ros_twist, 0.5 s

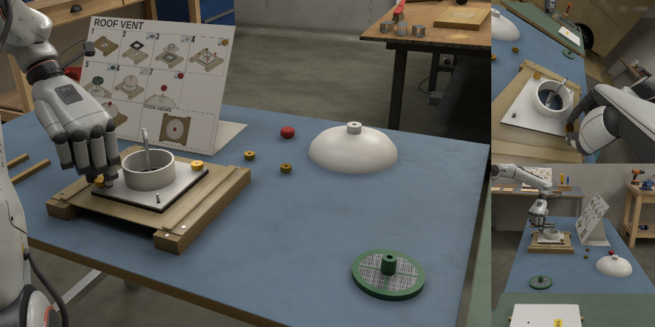R 505 291 71, 0 0 -100, -29 -96 -1, 6, tips 15 47 176, 27 86 178, 9 63 99, -14 59 88, -31 58 79. Base. Camera -95 -347 526, 78 42 -47, 46 -89 -4

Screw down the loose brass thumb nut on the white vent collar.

twist: {linear: {x: 0.001, y: 0.000, z: -0.001}, angular: {x: 0.00, y: 0.01, z: 0.00}}
gripper: {position: 0.013}
thumb: {thumb_x: -0.003, thumb_y: -0.039, thumb_z: 0.008}
index: {index_x: -0.007, index_y: 0.037, index_z: 0.009}
middle: {middle_x: 0.000, middle_y: 0.000, middle_z: 0.000}
ring: {ring_x: 0.000, ring_y: 0.000, ring_z: 0.000}
little: {little_x: 0.000, little_y: 0.000, little_z: 0.000}
cmd_vel: {linear: {x: 0.000, y: 0.000}, angular: {z: 0.000}}
